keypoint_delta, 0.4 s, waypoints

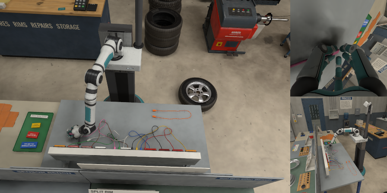R -551 1518 609, -76 64 8, -46 -62 64, 22, tips 0 -19 147, 18 -6 147, 11 15 147, -11 15 147, -21 -4 147. Base. Camera 2393, 3 84 54, 100 -4 0

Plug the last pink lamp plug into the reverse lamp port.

R500495500491487514511515485t500509493i487505491m492489491r507489491l516501490 B500500500
